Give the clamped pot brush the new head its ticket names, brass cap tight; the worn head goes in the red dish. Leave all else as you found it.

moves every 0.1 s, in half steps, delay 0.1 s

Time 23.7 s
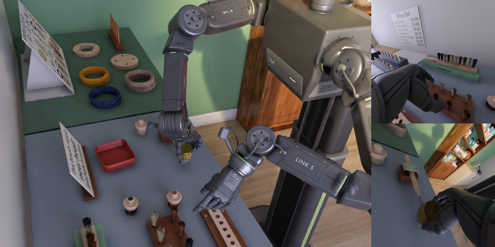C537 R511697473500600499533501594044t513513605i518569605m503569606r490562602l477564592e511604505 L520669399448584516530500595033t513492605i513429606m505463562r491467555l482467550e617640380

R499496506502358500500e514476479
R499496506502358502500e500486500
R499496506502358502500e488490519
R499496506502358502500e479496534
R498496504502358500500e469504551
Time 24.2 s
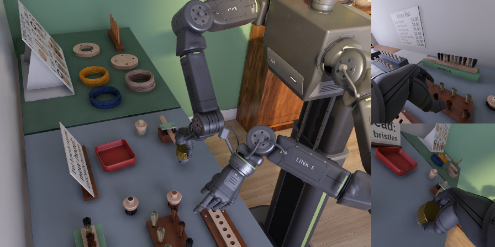C537 R511697474500600500436500577044t513512605i518568605m503568606r490562602l477564592e511600506 L520669399448584517530500595033t513492605i513429606m505463562r491467555l482467550e617641380

R498496504500358500500t505546480i498474494m501485496e466500561
R498496502500358500500e468488563
R500496504500358500500e466482575
R500496504500358500500e462498601
R500496502498358500500e459520635
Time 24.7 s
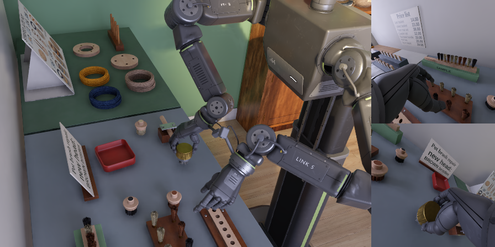C537 R512697474501600501401501484044t513512605i517568605m503568606r490562602l477564592e503599520 L520669399448584517530500595033t513492605i513429606m505463562r491467555l482467550e617640381

R500496502498358500500e462528657
R500496504498358502500e475526654
R500496504498356502500e489518630
R500494502498364502500e497500590
R500494502496404502500
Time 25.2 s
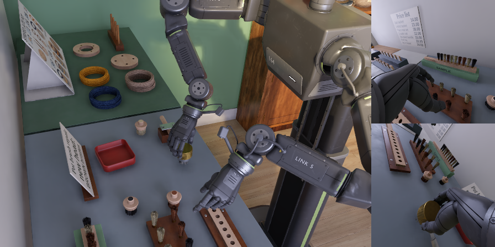C537 R511696474500600502463502407044t514512605i517569605m503568606r490562602l477564592e499603548 L519669399448584516530500595033t513492605i513429606m505463562r491467555l482467550e617640380

R500494502496448500500
hold
hold
hold
hold
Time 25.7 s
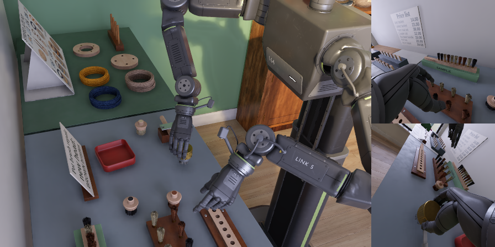C537 R511696474500600500485500401044t514513604i517569606m503568606r490562602l477564592e499602550 L520669399448584516530500595033t513492605i513429606m505463562r491467555l482467550e617640380

R502498502
hold
hold
Rt502544480i500472493m501484495
hold
R502498502
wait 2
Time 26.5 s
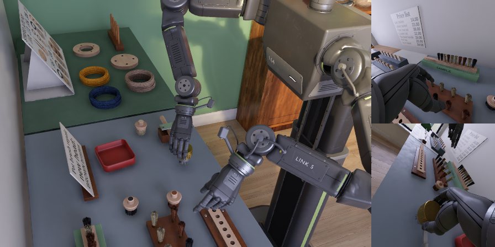C537 R511696474500600500485500401044t513513604i518570606m503569606r490562602l477564592e499602550 L520669399448584516530500595033t513492605i513429606m505463562r491467555l482467550e617640380

R500496500500502500500t502533490i500480497m500488498
R500496498500504500500t500510499i500494500m500496500e500506504
R500494498500508500500t500499500i500501500m500501500r500501500l500501500e501516512
R500496500500516500500t500499500i499502500m500502500r500502500l500502500
R502496500500528502500t500500499i499503500m500502500r500503500l500503500e503542528
R504498500500544502500t500500499i500503500m500503500r500503500l500503500e508570539
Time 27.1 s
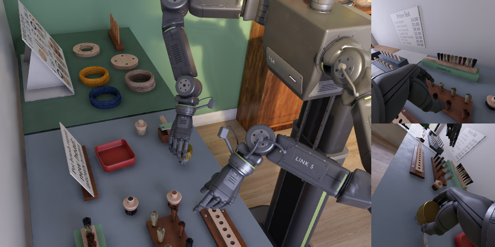C537 R511696474500600500479500402049t513509605i518571606m503570606r490563602l477565592e499606553 L519669399448584516530500595033t513492605i513429606m505463562r491467555l482467550e617640380

R504500502500576500500t501495500i500506500m500506500r500508500l500508500
R502500504500608500500t501492500i500508500m500507500r500510500l501507500
R502500504500630500500t501493500i500505499m500504499e511576453
R504500500498638502500t500498500i500500499m500500499l501502500e500520394
R506500497500632502500t500502500i500497499l500502500e495430325
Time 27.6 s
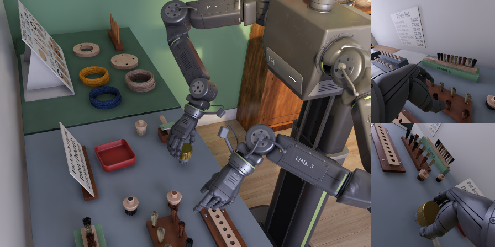C537 R511696474501600501423502437064t513501604i518579605m503577605r489574602l477573592e501622550 L520669399448584516530500595033t513492605i513429606m505463562r491467555l482467550e617640380

R502498498500626504500i500496500m500498500l499503499e510382294
R496496502501626506500e532376298
R491494505503632506500e551406332 Le498498500
R493494505504638504500e555438371
R497496506502642504500e550470402
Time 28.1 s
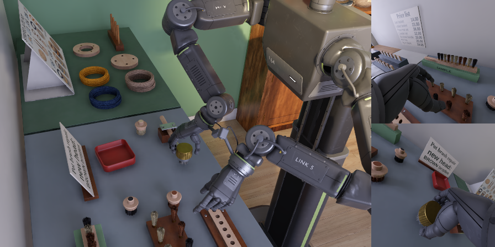C537 R511697473501600500403501526058t513503604i518574605m503575605r490575602l477574592e506602513 L520669399448584516530500595033t513492605i513429606m505463562r491467555l482467550e617640380

R500496504502642502500e541486430
R500498502500642502500e531500449
R502498500500642502500e524506464
R502498500500642502500e512512483
R502498500500640500500e500518500
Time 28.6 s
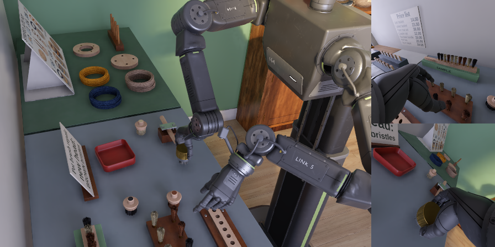C537 R511697474499600500474499597058t513503604i518574605m503574605r490575602l477574592e512601503 L520669399448584516530500595033t513492605i513429606m505463562r491467555l482467550e617640380

R500498500498640500500
R500500502498640500500
R500500504498640500500e459542572
R500500504500640500500
R498500504500642500500
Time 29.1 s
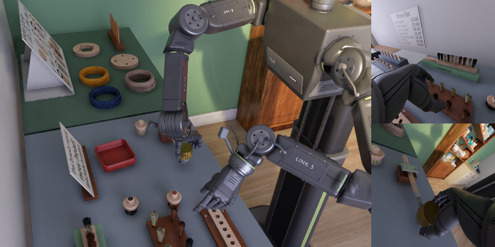C537 R512696474500600500570500572058t513503604i518574605m503574605r490575602l477574592e506607513 L520669399448584516530500595033t513492605i513429606m505463562r491467555l482467550e617640380

R498498504500642500500e459528612
R500500504498642500500e463522631
R500498504498642500500
R500498504498640500500
R500498504498640500500
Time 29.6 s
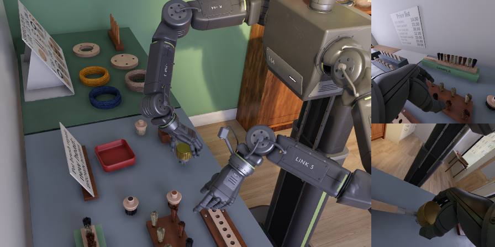C537 R511697474499600501597501476058t513503604i518574605m503574605r490575602l477574592e499609537 L520669399448584517530500595033t513492605i513429606m505463562r491467555l482467550e617640380

R502498502498640502500
R502496502496614502500
R502496502496568500500
hold
hold
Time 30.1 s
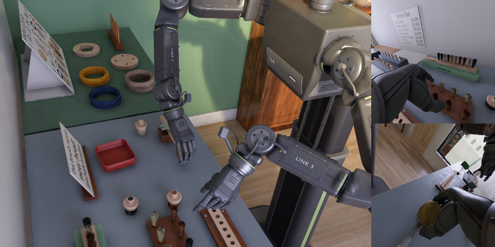C537 R511697474500600501551501414058t513503604i518574605m503574605r490575602l477574592e499601546 L520669399448584516530500595033t513492605i513429606m505463562r491467555l482467550e617640380

hold
hold
Rt500505500i500496500m500497500r500496500l500498500
Rt500510500i500490500m500491500r500491500l500493500
R502498502500498500500t500513500i500487500m500488500r500488500l500491500
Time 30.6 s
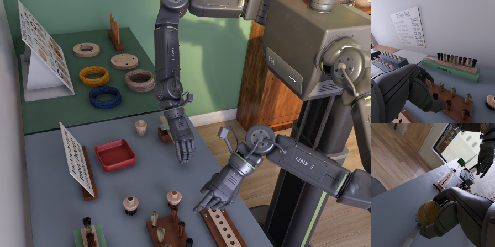C537 R511697474500600500550500413051t513507604i518571605m503571605r490571602l477571593e499601546 L520669399448584516530500595033t513492605i513429606m505463562r491467555l482467550e617640380

R502500502500496500500t500512500i500494500m500488500r500488500
R502500502500494500500t500509500m500499500r500497500l499499499
R500500504500488500500t501527494i499487498m501495498
R500500504500474500500t503543485i499478495m501490497
R502500502500454500500t504546481i499475494m501487496
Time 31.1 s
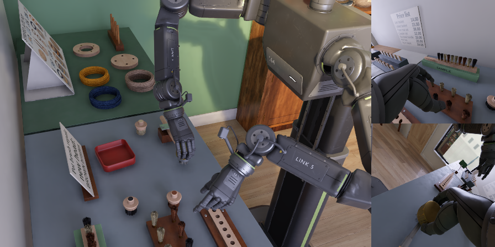C537 R511697474500600500556500417045t513512604i517569605m503569605r489564602l477566592e499603546 L520669399448584516530500595033t513492605i513429606m505463562r491467555l482467550e617640380

R502498500500420500500t504545481i500471493m500484496l500499500
R502498500500390500500r500498500l500498500
R502498500500370500500m501483496
R504498500500362500500
R504498500500360500500
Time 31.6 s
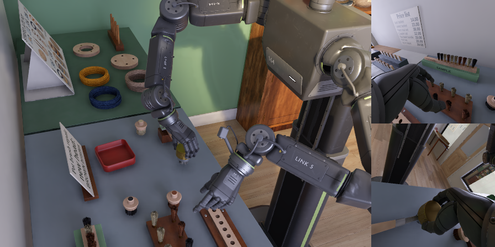C537 R511697474499600500598501479044t513513605i519569605m503569605r489563602l477564592e500611536 L519669399448584516530500595033t513492605i513429606m505463562r491467555l482467550e617640380

R504498502502358500500
R504498502502358500500e536490377
R504498502502358500500e547458370
R504498502502358500500e555442375
R502496504502358500500
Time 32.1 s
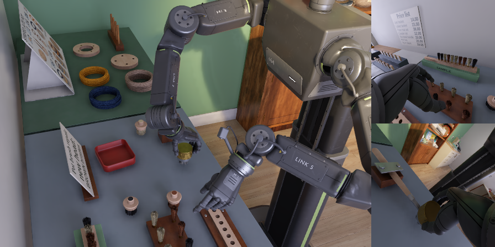C537 R511696473500600499568501573044t513512605i519569605m504569605r489562602l477564592e507607511 L519669399448584516530500595033t513492605i513429606m505463562r491467555l482467550e617640380

R501496506502358500500
R501496506502360500500e526470460
R501498506502358500500e512482483
R499498506502358500500e500488500
R499496506502358502500e488490519
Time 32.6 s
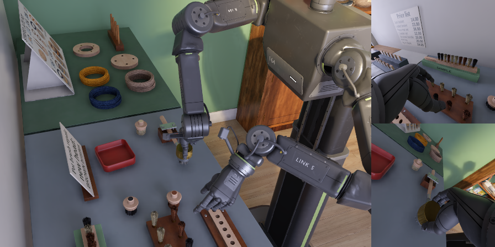C537 R511696473500600500471500596044t513512605i519568606m504568605r489562602l477564592e512601503 L520670399448584516530500595033t513492605i513429606m505463562r491467555l482467550e617640380

R500496504500358502500e479494534
R500496504500358500500t505546480m500485496e469502551
R500496504500358500500e466500561
R500496504500360500500e468488563
R500496504500360500500e466482575
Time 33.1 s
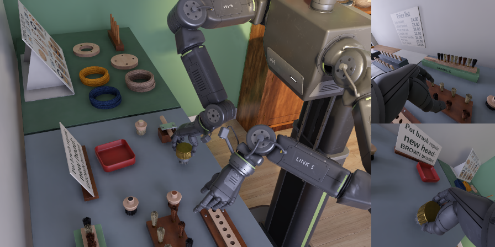C537 R511696473500600501403500524044t513512605i519568606m503568605r489562602l477564592e506600513 L520669399448584516530500595033t513492605i513429606m505463562r491467555l482467550e617640380

R500496504500358500500e459498607
R500496504500358500500e459520635
R500496504498358500500e462530657
R500496504498358500500e475528652
R500496504498358500500e489518632
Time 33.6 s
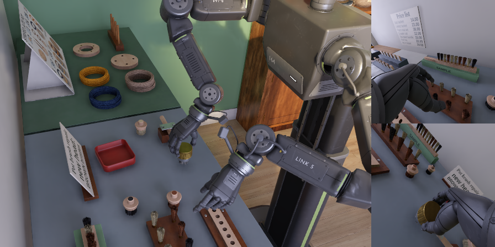C537 R511696474501600502430502429044t513512605i519568606m503568605r489562602l477564592e499602539 L519669399448584516530500595033t513492605i513429606m505463562r491467555l482467550e617640380

R500496504498366500500e497498590
R500494504496404500500
R500494502494448499500
R500496502
hold
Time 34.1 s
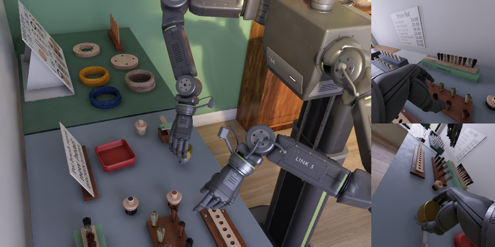C537 R511696474500600501485500401044t513512605i520568606m503569605r489562602l477564592e499602550 L520669399448584516530500595033t513492605i513429606m505463562r491467555l482467550e617640380

hold
R500498500500500500500
Rt506545480i497472492
hold
R502496502 Lt500496500i500504500
R502492500e499504508
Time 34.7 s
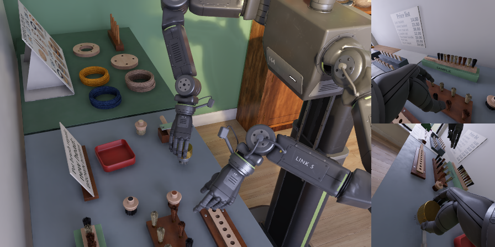C537 R511696474499600501485500401044t516512604i517569605m503568605r489562602l477564592e499602550 L520669399448584516530500595033t513492605i513429606m505463562r491467555l482467550e617640380

R502478500e501492512 L500500518500506500500
R504454500t501544481m502485496e502478518 L495502550500518500500t500495499i500504499
R501434514500500504500e504466539 L488506585500532500500t501483497i501515497m500500498r500499498l500500498
R492420537503500512500e511468567 L477508606500542500500t500497500i500504500m501500500r500499500l500499500
R484426565506500521500e517478596 L472508620500548500500t500504501i500497501m500500501r500500501l500500501
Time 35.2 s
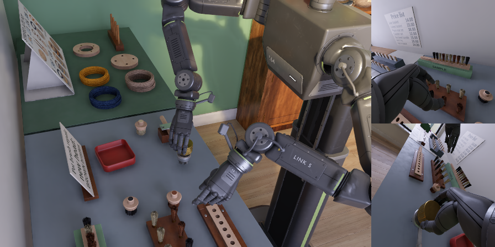C537 R511688474498600500485500401044t516513604i517569605m503569605r489562602l477564592e499598557 L518670408450584522541500591015t513480603i513441604m505463561r491466554l482467549e614643382

R475446590507500529500e528508621 L471510628500550500500i499492501m500500501l500500501
R465462607509500535500e539524632 L475506634500550500500
R459478612510500539500t501544481m501484496e549542631 L480506639500550502500
R457480614510500539500e560532624 L488504640500548502500
R459482614512500539500e567522615 L498510639500546500500
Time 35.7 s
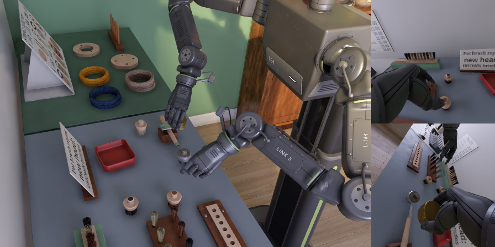C537 R503678494475597506485502401044t515513604i517569605m503569605r489562602l477564592e508602584 L513672436461584538570500571026t513487605i513434605m505463562r492466556l482467550e603652389

R467480609510500537500t502544481r501493499 L511520634502540500500
R478478598509500535500 L524536627502532500500
R489480575507500527500e565514573 L524550607502522500500e490536537
R496488544r500498499e540512542 L510560577500512500500e493538548
L497552546e494528538
